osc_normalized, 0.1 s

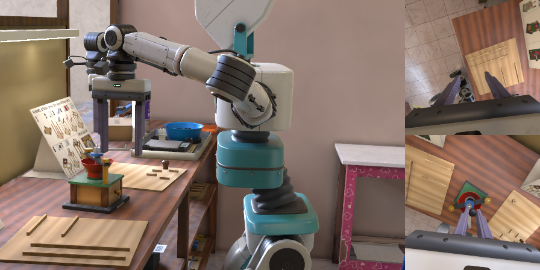R 507 -51 245, -1 1 -100, 17 -98 -1, 22. L 370 370 273, 0 0 -100, 97 -24 0, 75. Base. Camera 170 1712 573, 1 -98 -19, -100 -1 3

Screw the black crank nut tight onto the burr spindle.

[-0.003, 0.023, -0.043, 0.004, -0.003, 0.048, 0.85, 0.000, 0.000, 0.000, 0.000, 0.000, 0.000, -0.17, 0.000, 0.000, 0.000]
